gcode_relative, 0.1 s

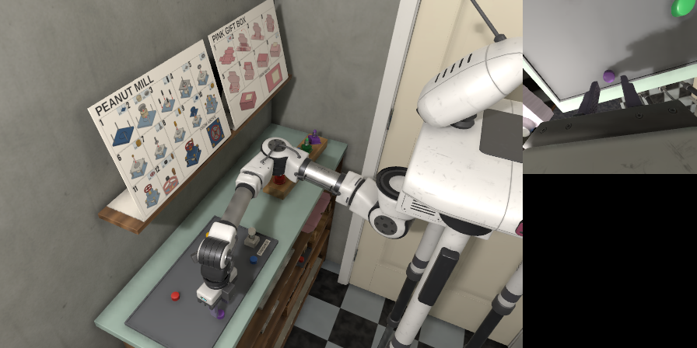R 590 330 55, 0 0 -100, -10 -99 0, 38. Base. Camera 233 817 1015, 34 -69 -64, -90 -44 1

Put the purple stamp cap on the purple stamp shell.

G91 G1 X-0.1 Y0.1 Z-6.1
